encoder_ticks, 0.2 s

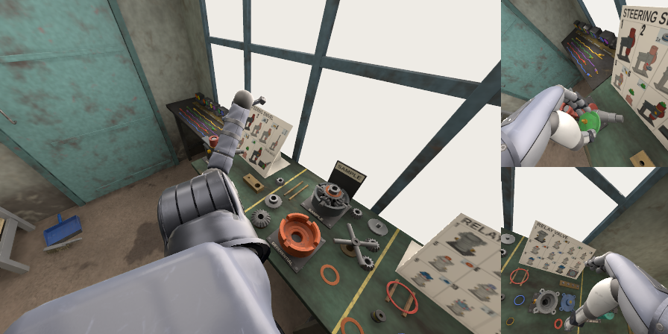R joints 106 47 -72 115 78 -98 65, 501 -166 473, 0 0 -100, 100 0 0, 96, tips 15 -12 123, 21 106 124, 4 106 125, -13 107 122, -28 104 102. L joints 7 47 50 91 -3 -107 43, 281 755 262, 0 -1 -100, 20 -98 1, 29, tips 15 -23 124, 24 -67 126, 6 -67 125, -10 -42 56, -22 -41 51. Torso joints 731. Base. Head 68 43. Camera 82 77 695, 28 68 -68, 93 -38 0
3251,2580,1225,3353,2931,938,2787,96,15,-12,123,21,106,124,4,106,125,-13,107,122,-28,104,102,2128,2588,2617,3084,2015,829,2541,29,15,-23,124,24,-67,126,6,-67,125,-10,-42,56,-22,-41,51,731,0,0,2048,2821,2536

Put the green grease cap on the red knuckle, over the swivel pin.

3251,2580,1225,3353,2931,938,2786,96,15,-12,123,21,106,124,4,106,125,-13,107,122,-28,104,102,2129,2622,2651,3018,1976,826,2580,14,17,-44,118,22,-53,122,6,-60,122,-10,-42,56,-21,-41,51,731,0,0,2048,2820,2536
